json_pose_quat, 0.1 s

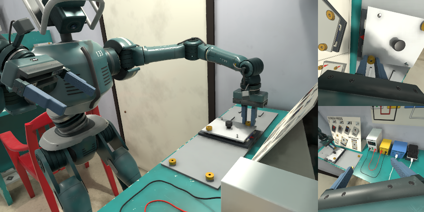R 395 -195 1111, 70 40 -59, 52 -85 4, 110. L 547 379 854, 0 0 -100, -100 6 0, 21. Base. Camera 810 -392 1234, -64 68 -35, 75 65 -10
{"right": {"position": [0.395, -0.195, 1.111], "rotation": [0.107, -0.856, -0.251, -0.439], "gripper": 0.110}, "left": {"position": [0.547, 0.379, 0.854], "rotation": [0.000, 0.686, -0.728, -0.001], "gripper": 0.021}, "base": [0.000, 0.000, 0.000]}

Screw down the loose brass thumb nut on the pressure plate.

{"right": {"position": [0.395, -0.195, 1.112]}, "left": {"position": [0.546, 0.379, 0.854], "rotation": [0.000, 0.486, -0.874, -0.001], "gripper": 0.013}}
